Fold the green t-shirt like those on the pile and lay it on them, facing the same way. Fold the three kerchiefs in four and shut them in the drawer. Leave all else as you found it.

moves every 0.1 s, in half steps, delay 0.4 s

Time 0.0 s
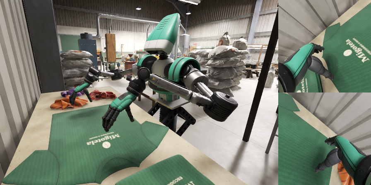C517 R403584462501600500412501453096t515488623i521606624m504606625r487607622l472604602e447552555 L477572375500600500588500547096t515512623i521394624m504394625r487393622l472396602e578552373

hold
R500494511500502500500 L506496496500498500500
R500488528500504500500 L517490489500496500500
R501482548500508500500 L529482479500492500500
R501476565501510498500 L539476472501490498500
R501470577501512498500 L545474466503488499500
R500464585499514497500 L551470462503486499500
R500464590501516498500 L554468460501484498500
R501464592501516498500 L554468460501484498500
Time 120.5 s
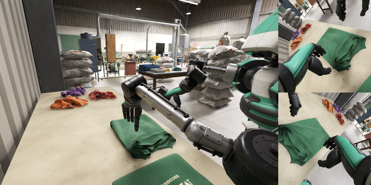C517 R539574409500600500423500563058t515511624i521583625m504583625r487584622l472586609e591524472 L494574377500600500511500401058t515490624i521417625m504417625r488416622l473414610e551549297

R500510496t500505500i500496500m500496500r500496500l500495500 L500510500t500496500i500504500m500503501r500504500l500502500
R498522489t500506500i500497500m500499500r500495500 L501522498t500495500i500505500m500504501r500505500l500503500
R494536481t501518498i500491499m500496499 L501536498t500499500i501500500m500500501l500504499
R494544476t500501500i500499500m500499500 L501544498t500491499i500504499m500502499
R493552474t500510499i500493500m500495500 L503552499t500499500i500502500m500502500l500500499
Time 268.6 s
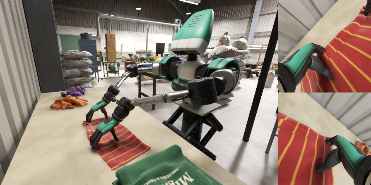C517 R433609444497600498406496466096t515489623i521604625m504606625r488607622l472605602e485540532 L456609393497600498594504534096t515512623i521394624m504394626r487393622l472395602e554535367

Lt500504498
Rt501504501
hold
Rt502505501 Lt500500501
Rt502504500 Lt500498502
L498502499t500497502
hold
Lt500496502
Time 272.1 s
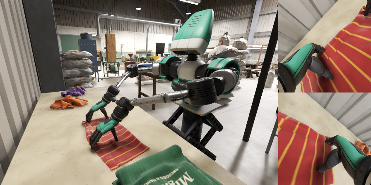C517 R433609444496600498406496466096t516491622i521604625m504606625r488607622l472605602e485540532 L455608393497600499594504534096t515511623i521394624m504394626r487393622l472395602e554535368

Lt500499500
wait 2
Lt501498501
Lt501497501
hold
Lt501496500
Rt499501500
R497502501 L498502499
R497494501 L498494499
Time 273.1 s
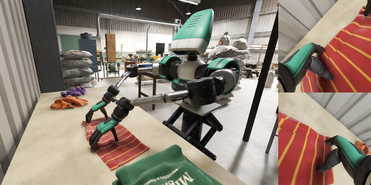C517 R433609444496600498406496466096t516491622i521604625m504606625r488607622l472605602e485540532 L455609393497600499594504534096t515512623i521394624m504394626r487393622l472395602e554535368

R498486499t499502501 L498486499
R501480498t499499501 L500482500t500500501
R502478501t500497500e499486502 L503480499t499503501
R502480501t500496500e499484502 L501480498t499503500
R500482500 L500480500t499503500
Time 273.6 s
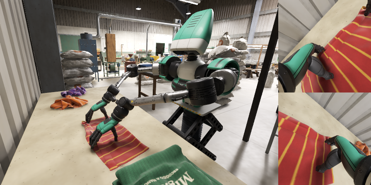C517 R433609444496600498406496466096t515491622i521604625m504606625r488607622l472605602e485540532 L455608393497600498594504534096t516508623i521394624m504394626r487393622l472395602e554535367

R500490500
hold
hold
hold
R501492503500498500500t501503501i500496501m500496500r500497500l500498501 L511488498500498500500t500497501i500503501m500503500r500503500l500502501
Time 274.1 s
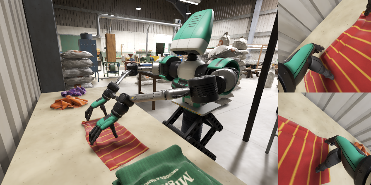C517 R433604444496600498406496466096t514487623i521604625m504606625r488607622l472605602e485537533 L455603392496600498594504534096t515512623i521394624m504394626r487393622l472395602e555533367

R504486506501496498500t500509501i500491500m500490500r500491500l500494504 L526478495500496500500t500491501i500509501m500509499r500509500l501506503
R507478511501494498500t500511501i500489500m500487500r500489500l500492504 L537468493501494498500t500489501i500511501m500511500r500511500l501508504e526474476
R510474514501492498500t500512500i500492499m500487500r500489500l500493504 L548462491501492496500t500488500i500512500m500512500r500511500e531470473
R512472519501492498500t500512500i500491499m500488500r500489500l500492503 L557460490501490496500t500488500i500511500m500512500r500511500l500505502e539470470
R513470522501490496500t500513500i500488500m500488500r500489500l500490502 L564460488501490496500t500487500i500511500m500512500r500511500l500506503
R516474525501490496500t500506500i500497500m500499500r500492500l500492502 L568468490501490496500t500493500i500505500r500507500l500509503
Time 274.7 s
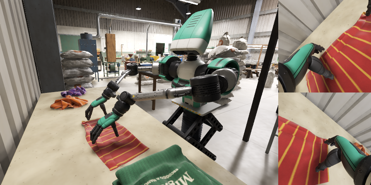C517 R433602445497600499407496464089t515494624i521596626m504600625r488601622l472601604e486536535 L459600392496600498593504536090t515506624i521401626m504400625r487399622l472400604e558530363

R516476525501490496500t501518499i500492500m500496500r500492500l500493501 L568476490501490496500t500489500i500504500m500502500r500506500l500510502
R517480528501490496500t500503500i500496500m500496500r500497500l500496500 L571488488501490496500t500499500m500502500r500502500l500504501
R518482531501488498500t500502500m500495500r500496500l500497500 L571494488501488498500t500497500i500505500m500504500r500505500l500504500
R520484533500488500500t500503500i500497500m500498500 L574498492501488498500t501488498i500507499m500505499l500503500e552492477
R521486536500488500500t500499500i501500500m500498500 L574500492501488498500t500499500i500501500m500502500r500502500l500501500e548494482
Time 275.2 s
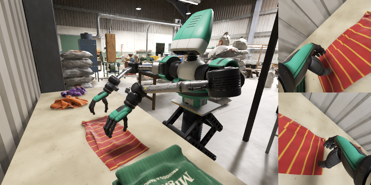C517 R437594451499600499410499456060t515510624i521584625m504585625r488585622l472586609e488533543 L475590389498600499590502544058t515490624i521416626m504417625r487415622l473411609e571524355

R522490538501488498500 L571500493501488498500t500493500i500504500m500503500r500501500l500501500e547498484
R521494536501490498500i500501500m500499500 L565500493501490498500t499506501i500498501m500500501
R517494528500492500500 L552500494499492497500i500499500
R514496520500494500500 L537502497499494497500t500505500
R507498511 L522500500501496498500
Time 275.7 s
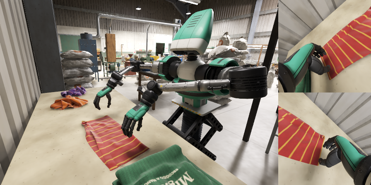C517 R442590460500600499416499446048t515517624i521578625m504580625r488580622l472582609e494532554 L495589386499600500584501554045t515481624i521421625m504420625r487420622l472416609e585523348

L507500498
R500500500
hold
R500500500t500503500i500497500m500497500r500497500l500498500 Lt500497500i500503500m500503500r500503500l500501500
R496508494t500505500i500495500m500495500r500495500l500496500 L494506498t500495500i500505500m500506500r500505500l500504500
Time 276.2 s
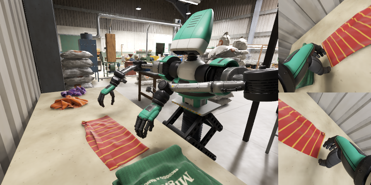C517 R446589465500600499419499441050t515515624i521579625m504579625r488580622l472582609e497532559 L505589385500600500581500559050t515486624i521421625m504421626r487420622l473418610e591523347

R492516486500498500500i500495500r500495500l500496500 L487514495t500495500i500505500r500505500
R488526481t500504500i500496500m500496500r500496500l500496500 L484524492500498500500t500496500i500505500m500504500r500504500l500504500
R486532480t500504500m500499500l500496500 L480532490t500496499i500502499m500502499l500504500
R488540481500498500500t501513498i500493499m500497499 L482538491t501488498i500506499m500504499
R491544484t500501500i500499500m500499500 L488540493t499500500i500501500m500501500e483510504
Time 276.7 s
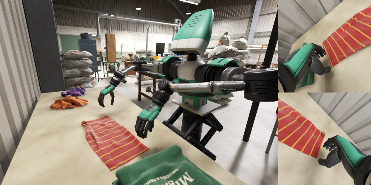C517 R445590464500600500419500441043t515518624i521576625m504576625r488576622l472579609e496532558 L504590385500600500581500559043t515482624i521424625m504425626r487424622l473420610e590524347

R495542492t500508499i500495500m500496500e492506486 L493540497499498502500t500495500i500504500m500502500
R499538497t499494501i500503501m500500501 L498538499t499505501i500498500m500498500
R500532500 L500532500i500498500
R502526501 L502524501500500500500
R499512502 L502514501
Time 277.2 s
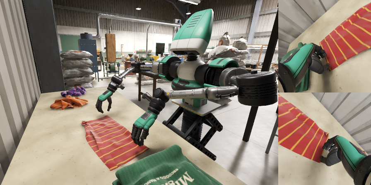C517 R442601459500600500420500440031t516526624i521570625m504572625r488573622l472575609e493535552 L500600383500600500580500560031t515475624i521430625m504429625r487427622l472425609e585527348

hold
R502500501
L500498500
hold
R500502500 L500502500
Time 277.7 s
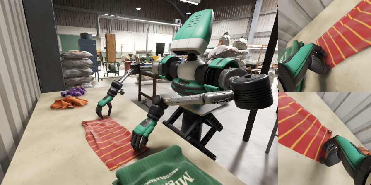C517 R442607460500600500420500440036t515522624i521572626m504572626r488573622l472575609e493536551 L500607383500600500580500560035t515478624i521428625m504427625r487427622l472425609e584530348

R500506500 L500506500
R500508500 L500510500
R500508500 L500510500
R500508500 L500508500
R500508500 L500506500
